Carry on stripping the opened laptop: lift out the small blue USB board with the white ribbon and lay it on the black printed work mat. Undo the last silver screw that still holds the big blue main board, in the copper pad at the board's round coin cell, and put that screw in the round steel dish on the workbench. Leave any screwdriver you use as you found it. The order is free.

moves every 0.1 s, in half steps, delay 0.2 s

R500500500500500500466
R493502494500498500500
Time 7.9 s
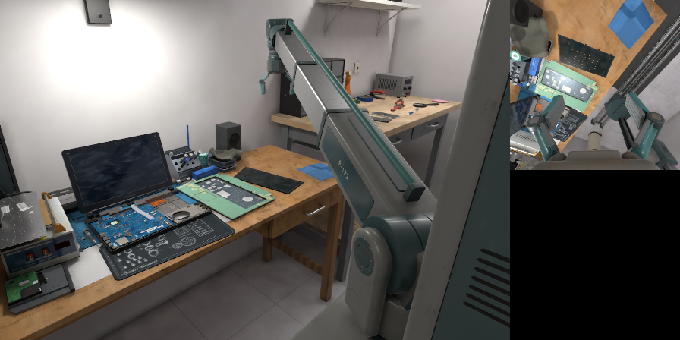C523 R524547567504600502597497478096e526499543

R483508485503496501500
R458516465505490502500
R435526444510484504500
R406536421513476506500
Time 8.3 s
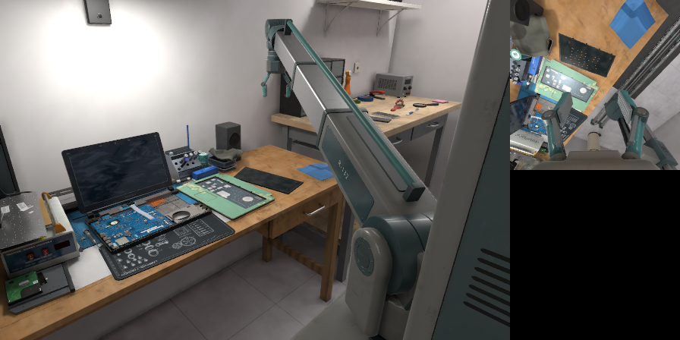C523 R523548566504600503598497479068e526499542

R386546401517470506500
R373550391519466505500
R367552387519466505500
R365552386519466505500
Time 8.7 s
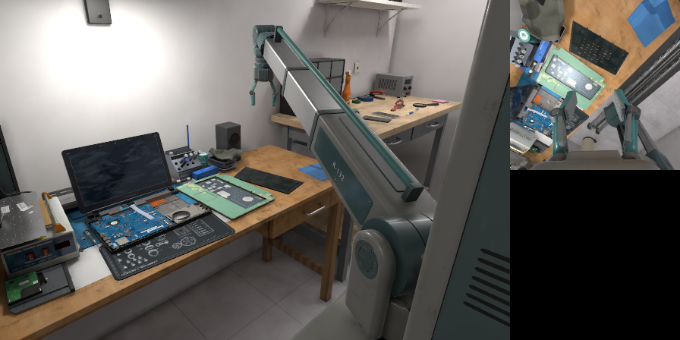C523 R508554553500599511600501492062e516505527

R365552386521466505500
R364552384523464504500
R364552384523466504500
R365554388522466502500
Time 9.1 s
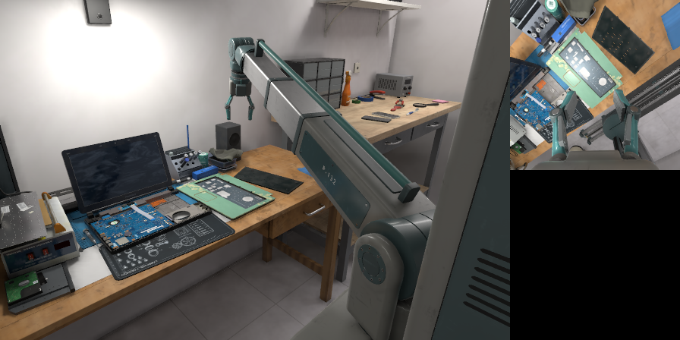C523 R486563534494597522599503512062e501514503

R367556391520468503500
R365562398521468505500
R366566405520468507500
R365572414519468510500
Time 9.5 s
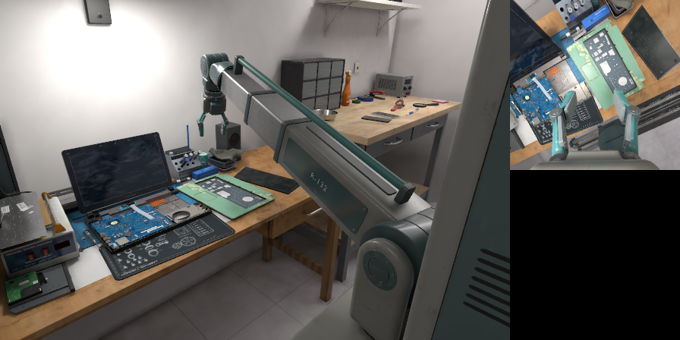C523 R464571516488594532595501530062e486524480

R364574418517468510500
R364576423518470512500
R365578424520470512500
R371576429519472510500
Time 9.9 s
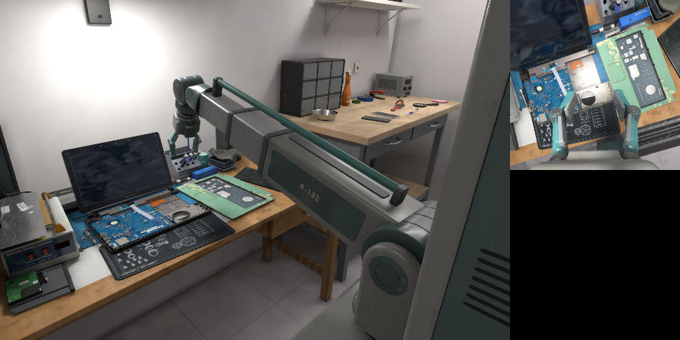C523 R442583501478589539588501547062e473536462

R382568435517476510500
R404554448514480507500
R431540463509486507500
R459524478506490504500
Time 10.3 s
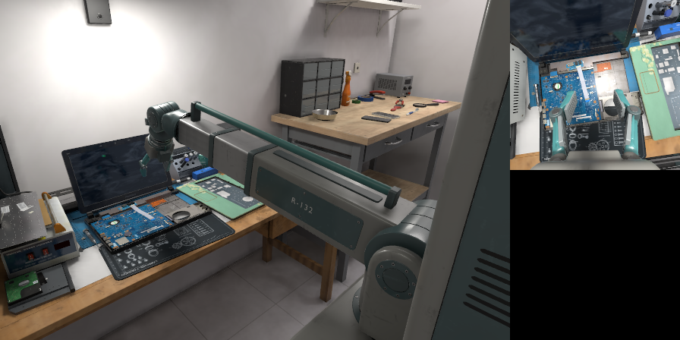C523 R422595490467583544580500560062e460549449

R480512488
hold
hold
hold
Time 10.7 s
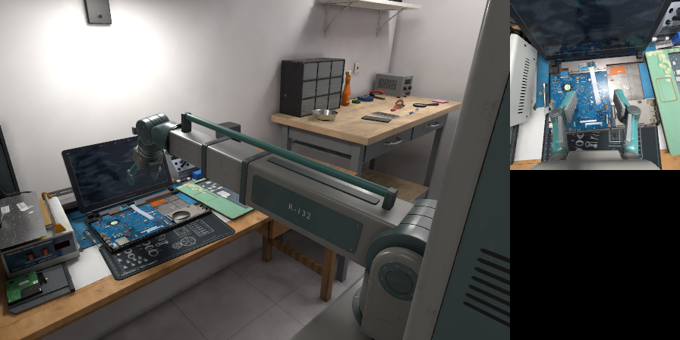C523 R415599486462581545577500564062e455555444

R499502503
R494508507501500502500
R487516511503498503500
R472532522506498504500
R459550531507496506500
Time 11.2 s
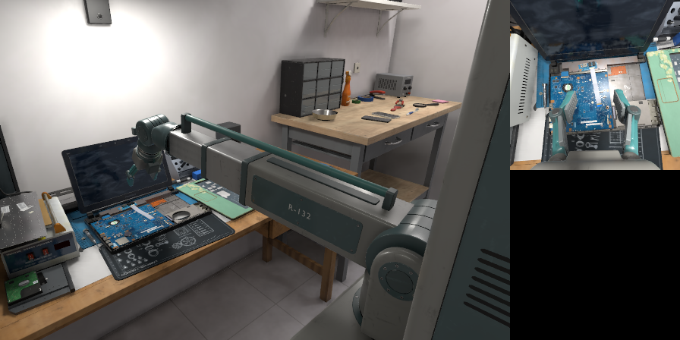C523 R414600486462581545577500564062e455556444

R443566542510494509500
R435578547511492511500
R436576549513492510500
R442570544513494510500
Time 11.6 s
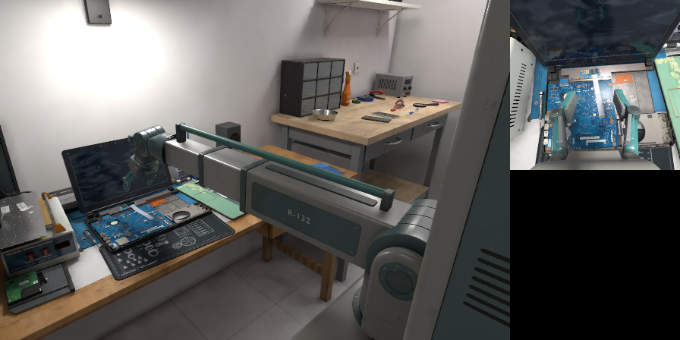C523 R407608491458577547575500566062e451563447

R456554535509496507500
R470538523507496506500
R483522511
hold
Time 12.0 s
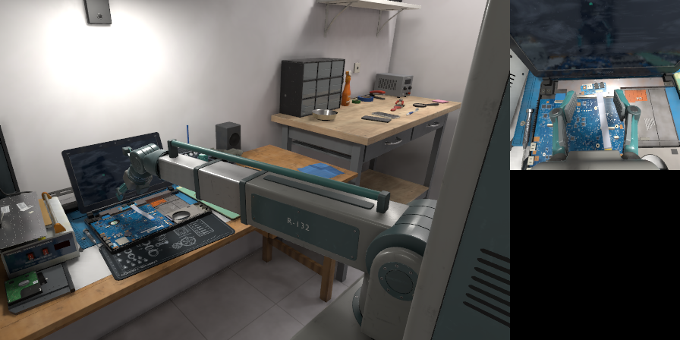C523 R398619498452572551573500569062e445576453

hold
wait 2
R497504503500500500496
R494508507
R490518513
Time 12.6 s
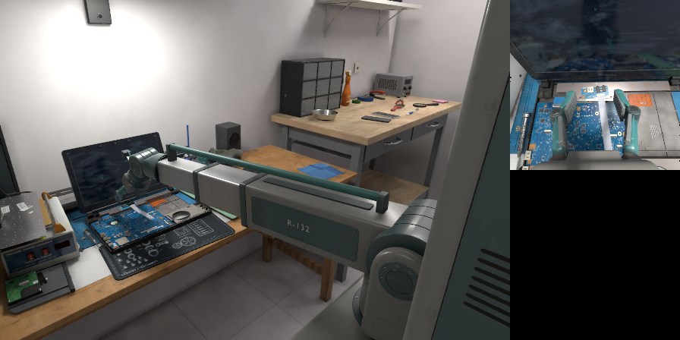C523 R397621499451571551572500569062e444579454

R486528519
R483536522
R480538525
R483534522
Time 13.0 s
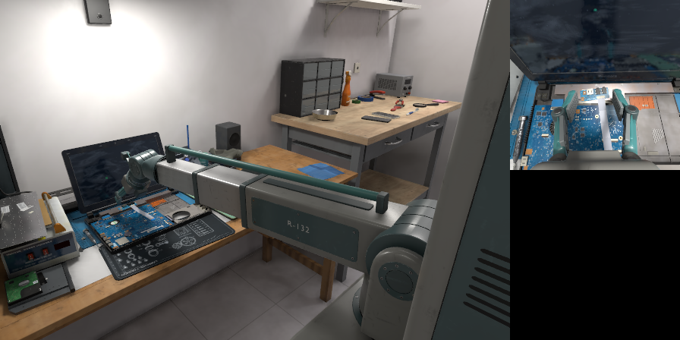C523 R395623501451571551572500569058e442581456

R487528516
R493520509
R496512506
R497506503
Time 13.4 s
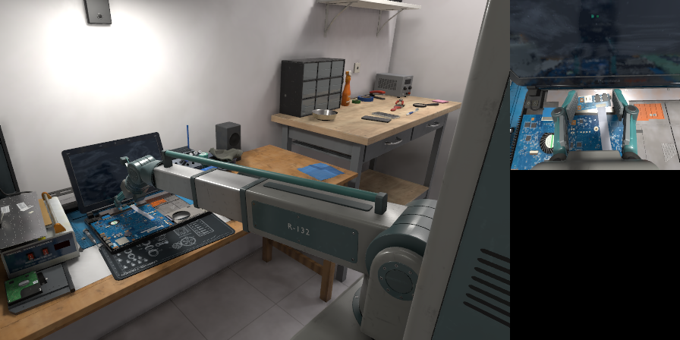C523 R392629504451571551572500569058e439586459

hold
hold
R500504500500500500477
hold
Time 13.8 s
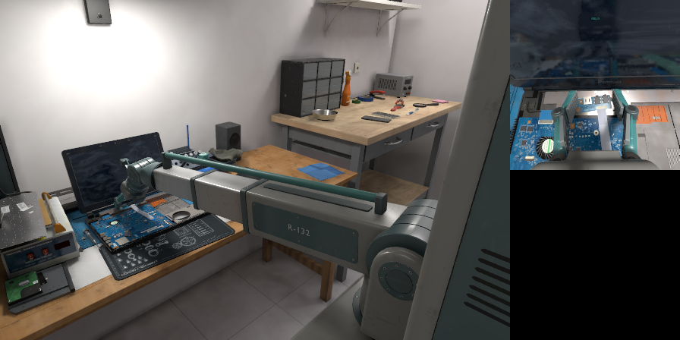C523 R392630505451571551572500569058e439587460

hold
R501504502
hold
hold
